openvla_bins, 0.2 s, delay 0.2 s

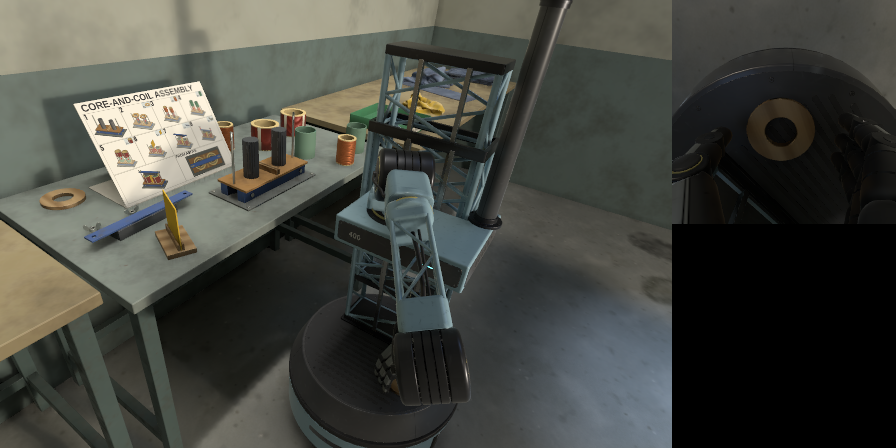R 219 468 1258, -9 85 52, -94 10 -31, 140, tips 0 -83 176, 30 80 178, 0 81 178, -30 81 178. Base. Camera 1394, 8 -85 -53

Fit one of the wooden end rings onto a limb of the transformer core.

129 128 129 128 128 128 235 128 128 128 128 128 128 128 128 128 128 128 128 128 128 128
